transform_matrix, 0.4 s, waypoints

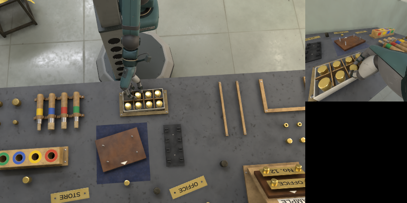R -42 -461 43, 34 -51 -79, -83 -56 0, 12, tips 15 29 124, 16 66 125, 6 44 65. Base. Camera -61 -824 1207, 6 26 -96, 98 -21 1
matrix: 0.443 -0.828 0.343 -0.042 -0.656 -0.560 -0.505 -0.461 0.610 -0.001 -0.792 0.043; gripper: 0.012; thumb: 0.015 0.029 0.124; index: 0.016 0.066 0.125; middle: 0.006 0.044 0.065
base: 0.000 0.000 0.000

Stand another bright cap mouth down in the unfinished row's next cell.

matrix: 0.444 -0.829 0.341 -0.042 -0.657 -0.560 -0.506 -0.461 0.610 0.000 -0.792 0.043; gripper: 0.013; thumb: 0.015 0.027 0.124; index: 0.015 0.068 0.125; middle: 0.006 0.045 0.065
